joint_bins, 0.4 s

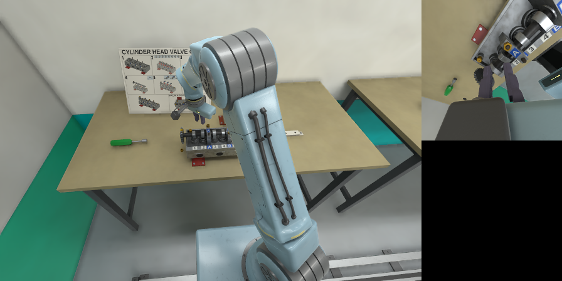R joints -31 32 -13 96 -13 59 42, 556 185 172, 6 -6 -100, -65 -76 0, 19. Torso joints 490. Base. Camera 17 178 674, 64 -5 -76, -8 -100 0

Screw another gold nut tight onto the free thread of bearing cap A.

84 142 100 111 112 139 206 68 128 128 128 128
